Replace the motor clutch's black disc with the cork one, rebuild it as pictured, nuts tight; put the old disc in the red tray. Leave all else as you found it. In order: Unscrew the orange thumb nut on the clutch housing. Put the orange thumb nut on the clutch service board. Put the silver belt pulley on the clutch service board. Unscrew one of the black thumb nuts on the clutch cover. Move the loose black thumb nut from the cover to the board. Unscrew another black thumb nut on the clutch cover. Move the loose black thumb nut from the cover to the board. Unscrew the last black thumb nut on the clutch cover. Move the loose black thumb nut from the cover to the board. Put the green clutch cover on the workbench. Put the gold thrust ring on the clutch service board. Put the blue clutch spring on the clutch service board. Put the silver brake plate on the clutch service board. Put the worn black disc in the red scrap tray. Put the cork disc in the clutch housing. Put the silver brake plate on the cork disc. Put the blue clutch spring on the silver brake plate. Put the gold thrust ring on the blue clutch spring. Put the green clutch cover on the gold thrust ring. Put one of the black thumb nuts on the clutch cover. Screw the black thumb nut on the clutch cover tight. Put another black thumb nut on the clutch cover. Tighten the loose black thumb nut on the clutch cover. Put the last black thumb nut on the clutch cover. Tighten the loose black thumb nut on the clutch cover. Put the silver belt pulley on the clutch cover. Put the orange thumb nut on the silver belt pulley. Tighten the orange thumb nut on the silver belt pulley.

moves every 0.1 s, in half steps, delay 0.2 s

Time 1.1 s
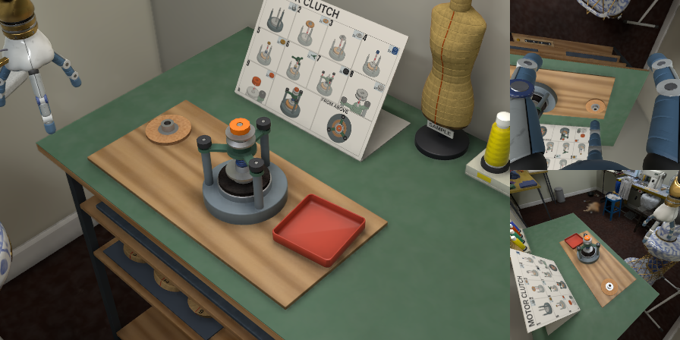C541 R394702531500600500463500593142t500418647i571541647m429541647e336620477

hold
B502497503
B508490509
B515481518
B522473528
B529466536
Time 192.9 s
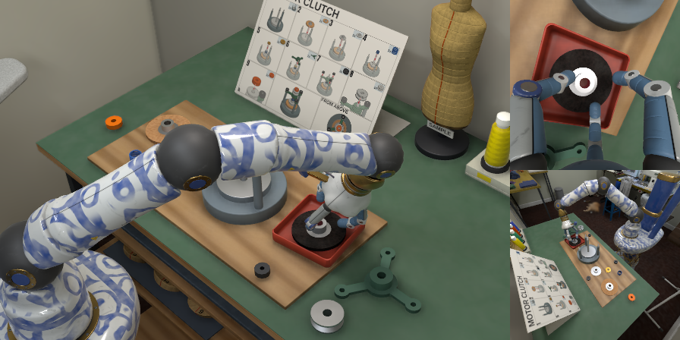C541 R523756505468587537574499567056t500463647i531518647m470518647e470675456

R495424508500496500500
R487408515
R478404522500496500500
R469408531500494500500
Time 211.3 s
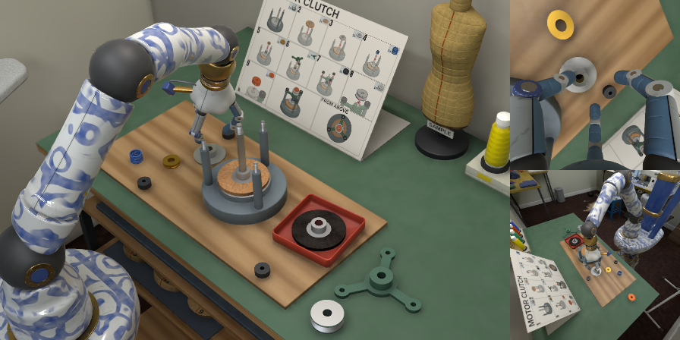C541 R465750569483595525550487586060t500462647i533519646m467519647e444658487

R502514498
R502528498
R502536498
R500538498
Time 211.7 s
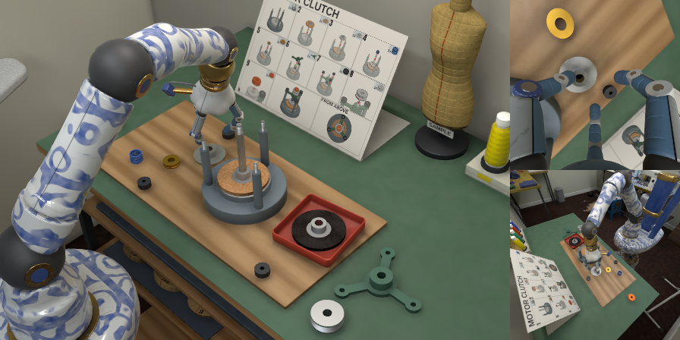C541 R465752569484596525550487586060t500462647i533519646m467519647e445658487

R500530500
R500520500t500503500i498499500m502499500
Rt500501500i496498500m504498500
R500502500t500499500
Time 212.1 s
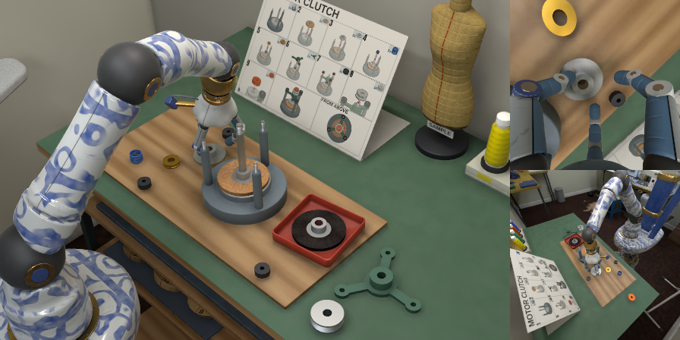C541 R466759569483596525550487586060t500462647i533519646m467519647e447661489

Rt500499500i496498500m504498500
Ri496498500m504498500
Ri496498500m504498500
Ri496497500m504497500
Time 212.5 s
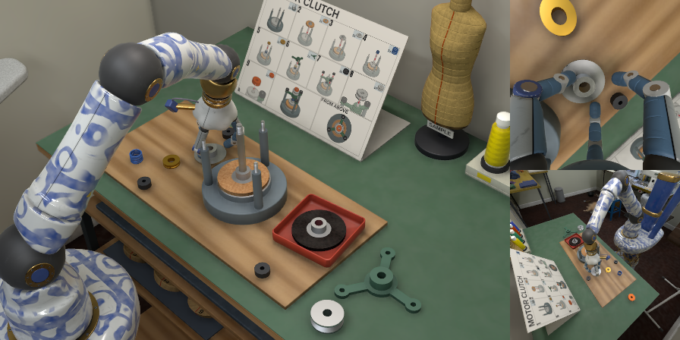C541 R466760569483596525550487586052t500462647i528516646m472516646e447661489

Ri496497500m504497500
R500500500498500502500i496497500m504497500
Ri496498500m504498500
Ri496498500m504498500
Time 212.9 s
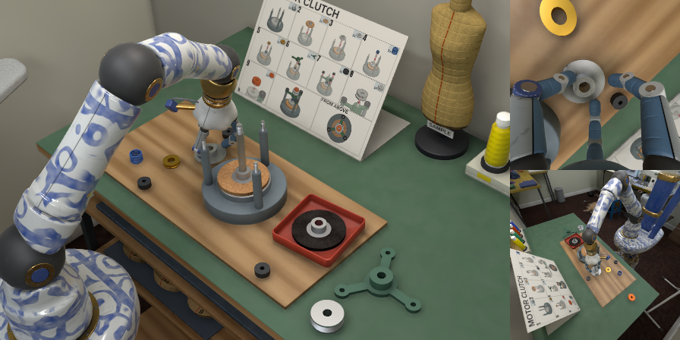C541 R466760569483596524550487586046t500462647i524514646m476514646e447661489

Ri496498500m504498500
R502502500500500504500i496498500m504498500
R502504500499498508500i496498500m504498500
R502504500497498512500i496498500m504498500
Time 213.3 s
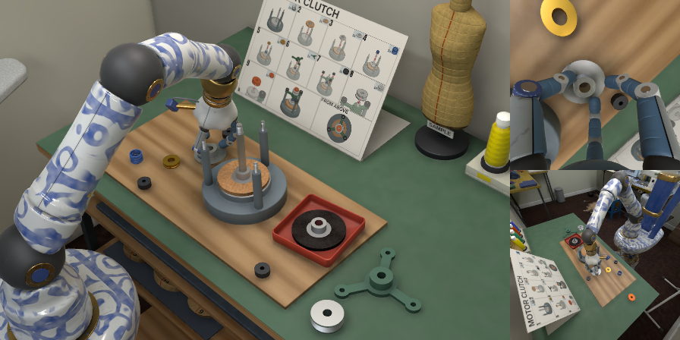C541 R465760569482596524550488586039t500462647i519511646m481511647e448662489

R502504500497498516500i496498500m504498500
R502506500497498516500i496497500m504497500
R502506500497498514500i496497500m504497500
R500506500497498512500i496497500m503498500
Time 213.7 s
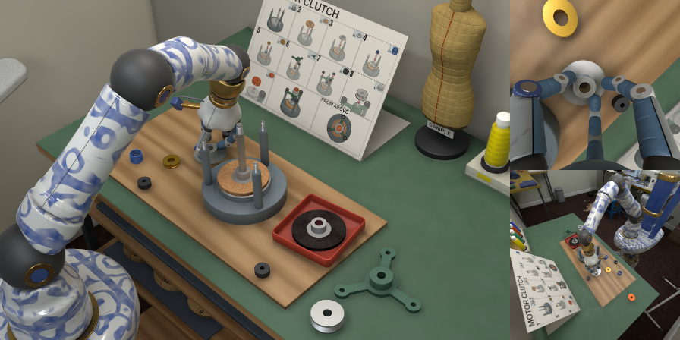C541 R466761569473594521550495587032t500462647i515509647m485509646e452666490

R500506500497498508500i495498500m499500501
Ri495498500m497501501
Ri495498500
Ri495497500
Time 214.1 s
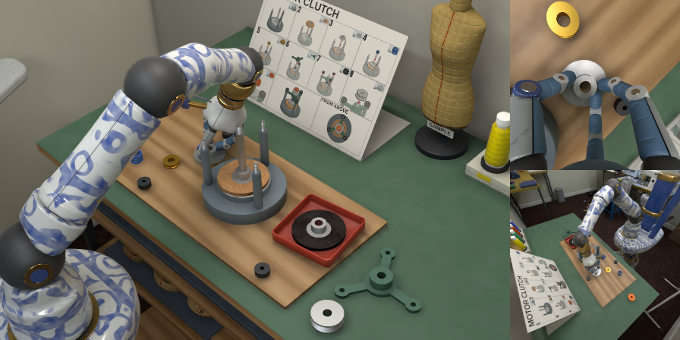C541 R466762569466592519549500587025t500462647i510506647m491506645e455669492

Rt500503500i497497498m501499500
Rt500508498i491494494m507496497
Rt500513496i486491489m512492493
Rt500513496i485490489m512492492
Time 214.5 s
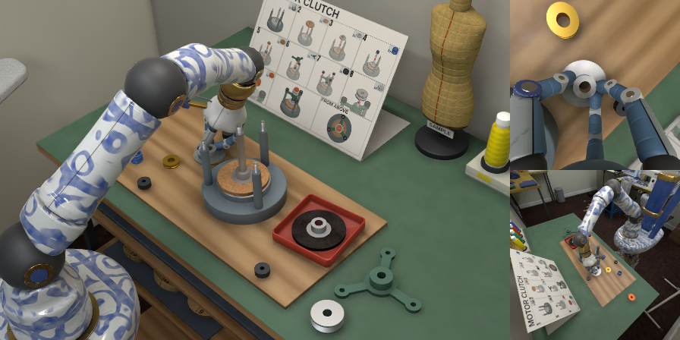C541 R466762569466592519549500587021t500463647i507505647m491506645e455669492

Rt500508498i492494494m506495496
Rt500508498
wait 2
R500486500
R500470500
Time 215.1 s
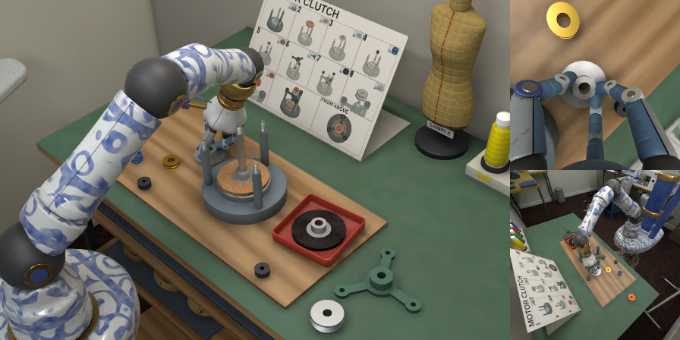C541 R466762569466592519549501587019t500464646i505505645m492506644e455669492

R500448500t500509498i492493495m507494496
R502428498i493494495m506494496
R504412496t500510497i492493494m508493495
R505406494t500512497i490492493m509493494
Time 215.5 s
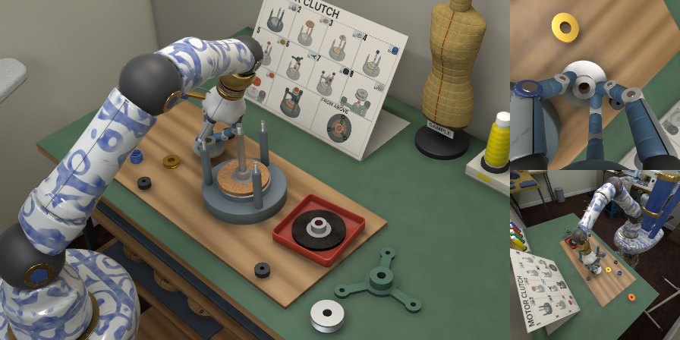C541 R466752569466592519549500587019t500464646i505504645m492505644e452665490

R505402490t500513496i489491492m511492493
R507404485
R512406479
R519410472t500513496
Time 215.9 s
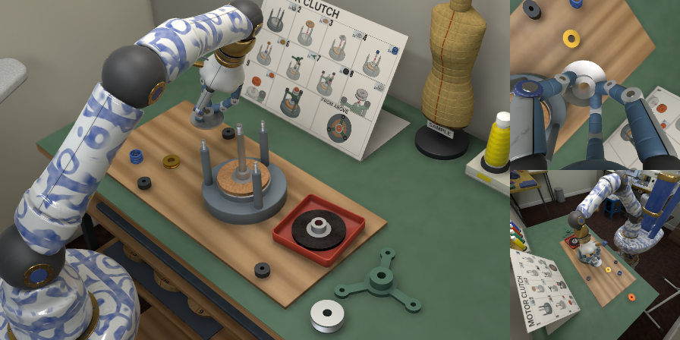C541 R467730567466592519549500587018t500464646i505504645m493505644e447659486

R528422456
R536438441
R543462430e506490458
R548484422i490492493m510491493
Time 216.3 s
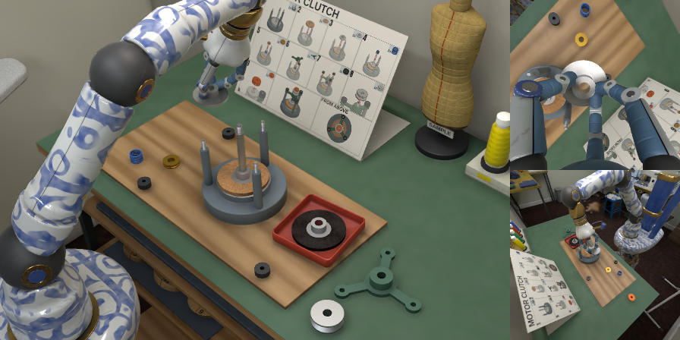C541 R473713557466592519549500587018t500464646i505504645m493505644e445656481

R548498422
R543502432500500500500
R531508451
R519510470
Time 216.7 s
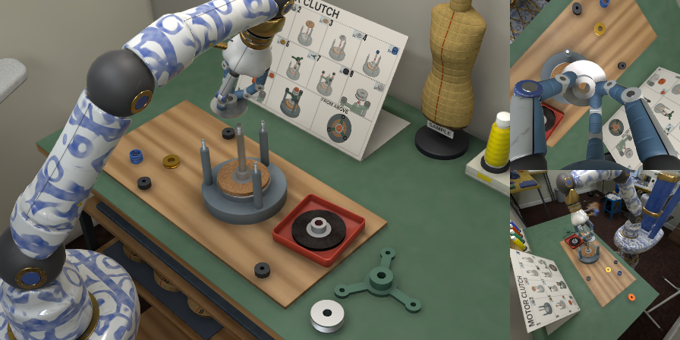C541 R483712541466592520549500587018t500464646i505504645m493505644e446654472

R507508487
hold
R500498500
Ri491492494m510490492
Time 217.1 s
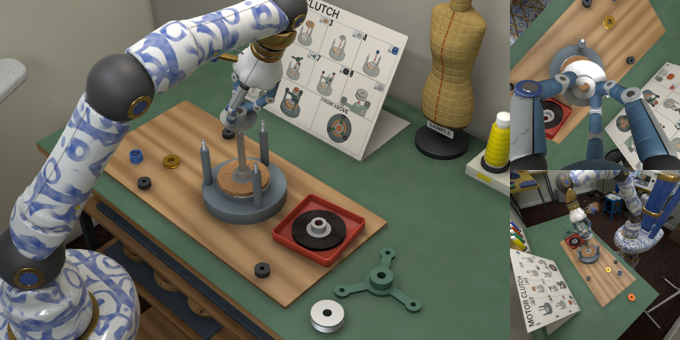C541 R485714536466592519549500587018t500464646i505504645m493505644e447654470

R500498500498500500500
R498502500496500498500
R498504500494500495500
R498502500495500493500
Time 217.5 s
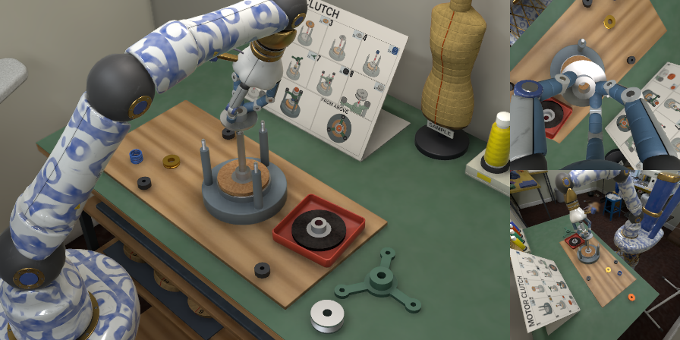C541 R485714536467593518549501587019t500464646i505504646m493505644e446654470

R498504502495500493500
R498506500
R500508500
R500508498
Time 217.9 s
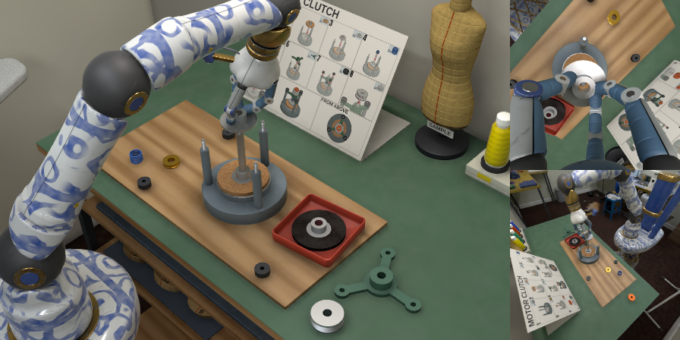C541 R485715537470594515549502587018t500464646i505504646m493505644e445653471

R500510500
R500510500
R500508500
R500508498t500514496i492492495m510489492
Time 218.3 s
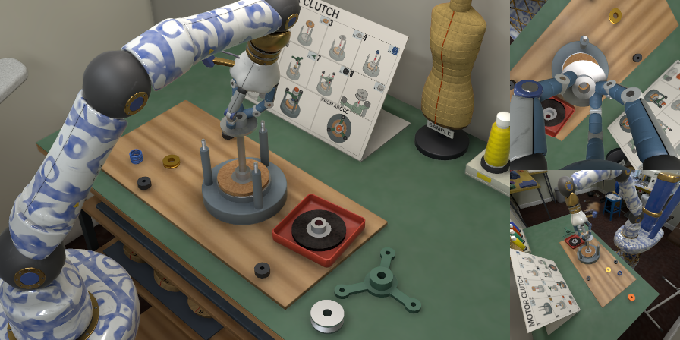C541 R485718537470594515549502587018t500464646i505504646m493505644e445653471

R500510498
R500510500
R500508500
R500508500
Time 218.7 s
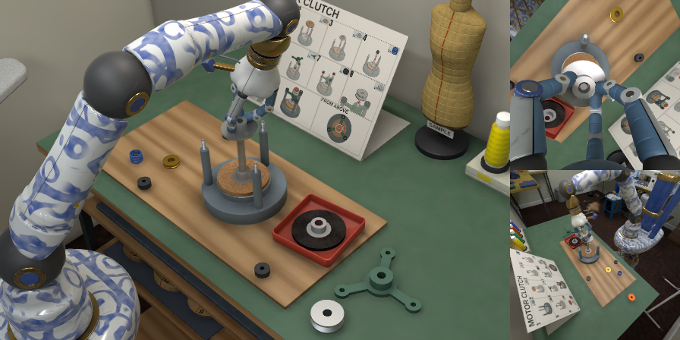C541 R485720537470594515549502587019t500464646i506504646m493505644e446653471

R500508498
R500510500
R500508500
R500504500
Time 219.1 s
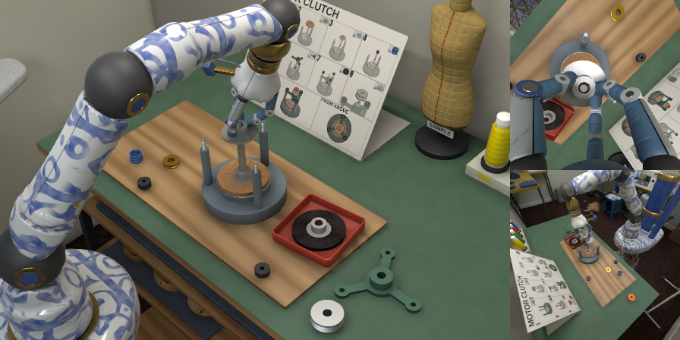C541 R485722537470594515549502587019t500464646i506504646m493505644e446654471

hold
hold
R500514500
R500530498502500502500
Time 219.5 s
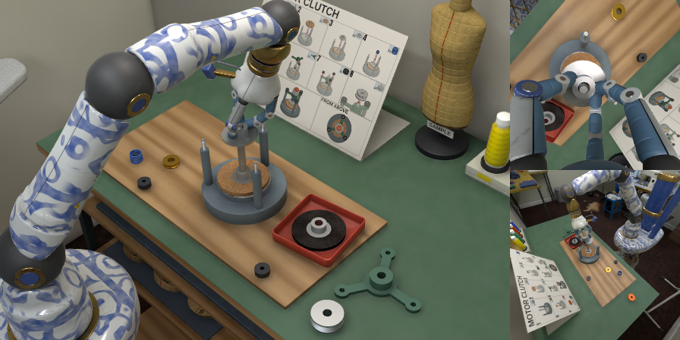C541 R485723537470594515549502587018t500464646i506504646m493505644e446654471

R500540498
R500544500502500502500
R498546500504500502500
R500546500504500502500
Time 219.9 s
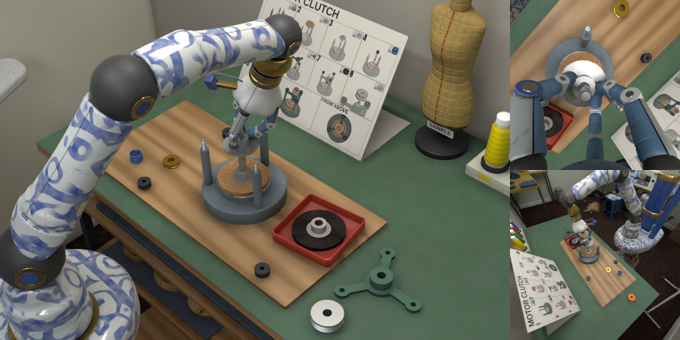C541 R485732537469594516549502587018t500464646i506504646m493505644e448655471

R500546500502500502500
R500542500502500502500
R500532500502500502500
R500520500502500502500
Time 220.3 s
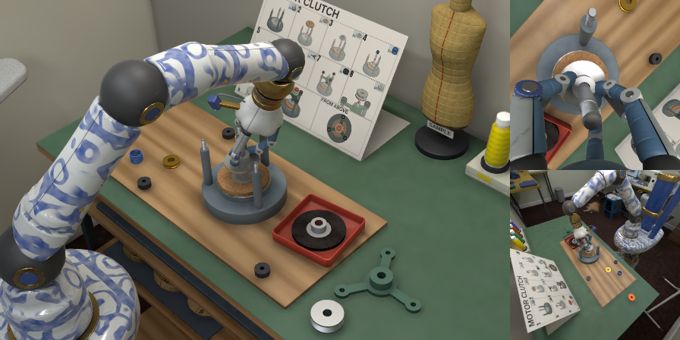C541 R485742537467593518549501587018t500464646i506504646m493505644e452658471

R500508500
hold
hold
Rt500511497i494495496m508492494
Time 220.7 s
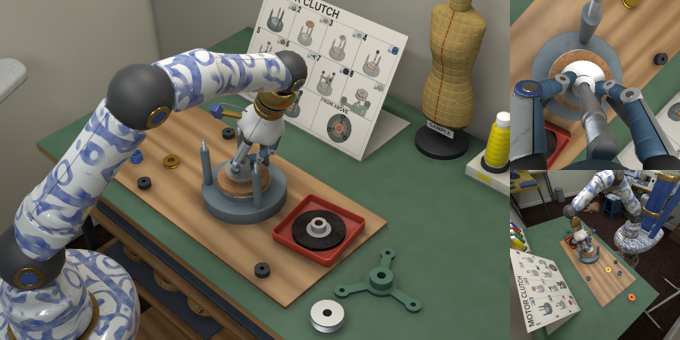C541 R485745537466592519549500587018t500464646i506504646m493505644e453659471

Rt500504499i498498499m502497498
R500494500t500499500i501500500m499500500
R500492500t500499500i501501500m499501500
R500492500t500499500i502501500m499501500
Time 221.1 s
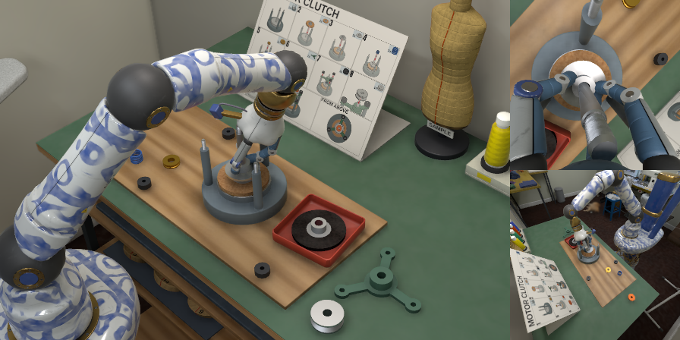C541 R485745537466592519549500587021t500463646i506504647m492506644e453659471

R500490500t500498500i502501500m498501500
R500490500t500494500i507503500m493504500
R498490500t500489500i516509500m482510501
R498490498i521512500m479511502
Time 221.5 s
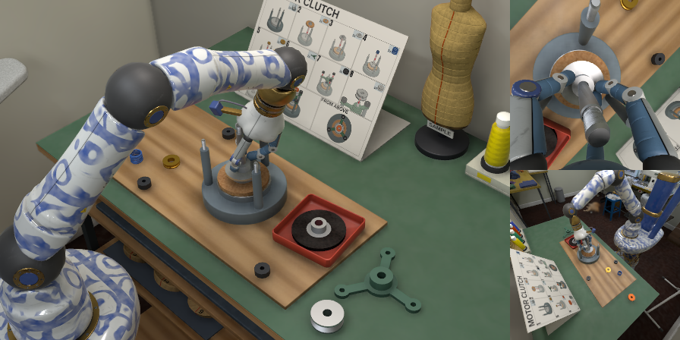C541 R485742537466592519549500587030t500458647i510506646m488508644e452658471

R500490498t500495500i520511500m483509502
Rt500501500m490505501
Rt500503500
Rt500504500
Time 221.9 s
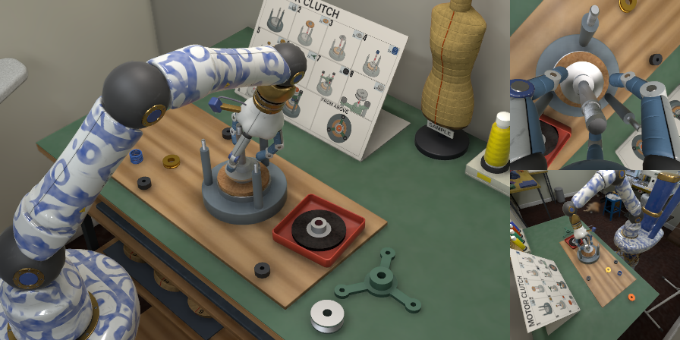C541 R485741536466592519549500587063t500451647i530517646m469518646e452657471

Rt500504500
Rt500505500
Rt500505500
R500496500t500505500
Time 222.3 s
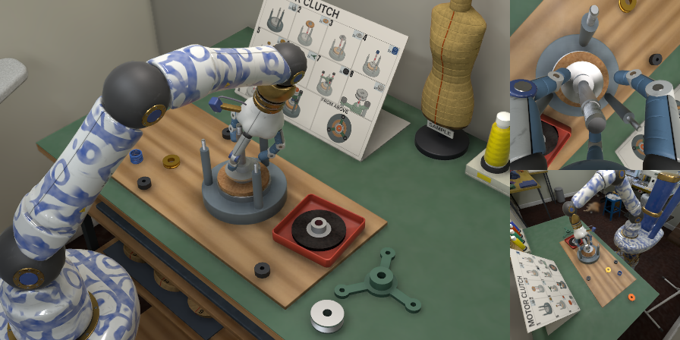C541 R485741536466592519549500587063t500456647i533519646m468519647e452658471

R500482500t500504500
R500464500
R500446500
R500436500
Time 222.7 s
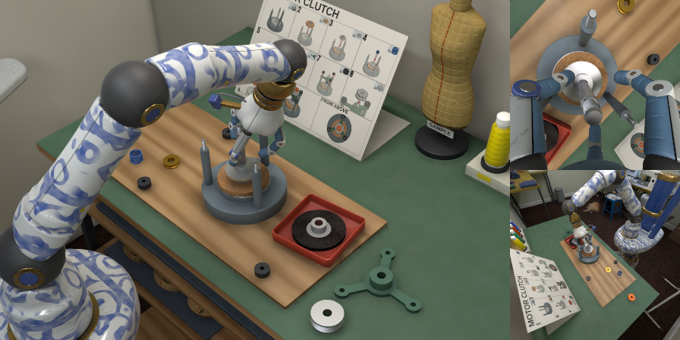C541 R485737536466592519549500587060t500462647i533519646m468519647e450657470

R500430500
R500430500
R498430502
R489434505t500503500i498499500m502499500
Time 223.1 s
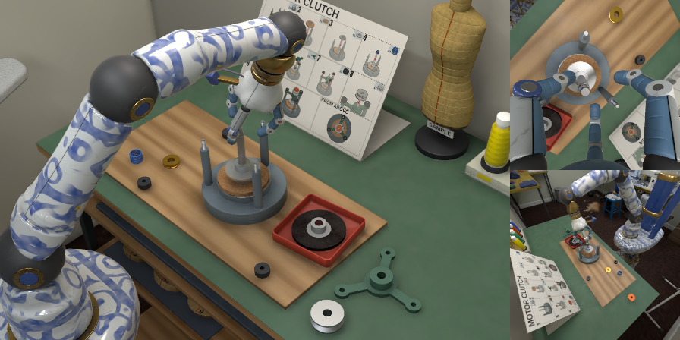C541 R485722536466592519549500587060t500462647i533519646m468519647e447654470

R458450518498500496500t500505500i496498500m504498500
R427468531497500494500t500505500
R408484540495500491500t500505500i496498500m504497500
R406496543495500491500t500505500i496498500m504497500
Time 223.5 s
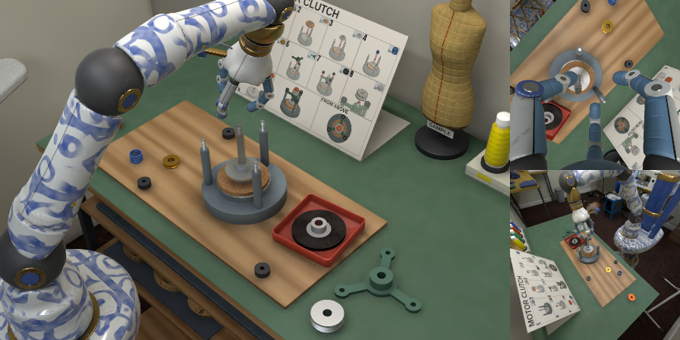C541 R474710542470594517549500587051t500467647i529517646m471517646e440650471

R404500543495498491500t500501500i499500500m501499500
R404500543495498489500t500504499i495497499m506497499
R404506541495500489500t500501500i499499500m502499500e463488507
R404514541493500489500t500504499i496497499m504498499
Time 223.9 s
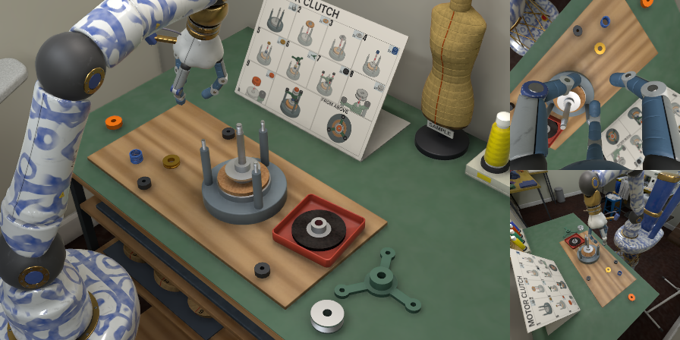C541 R455710550476596513548500587045t500470646i527516646m474515646e427645473

R412530538493500489500t500509498i490494497m509495497
R418548536495500489500t500499500i500500501m499501500
R429566531495500489500m497502501
R441580525495500489500i505503502
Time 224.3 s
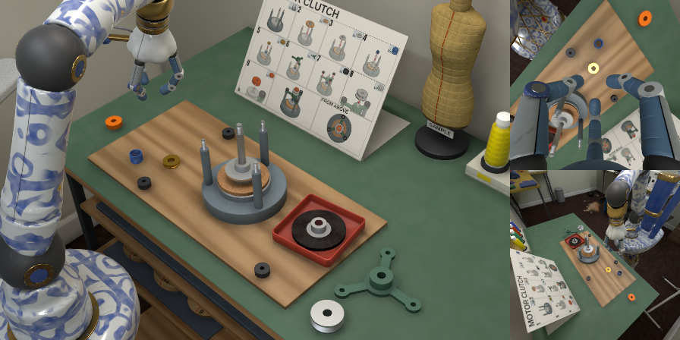C541 R436717559485598508549500587030t500476645i520511645m480511645e422644477

R458592518495500489500t500498501
R471596513495500489500
R481594508495500489500
R487586505497500492500
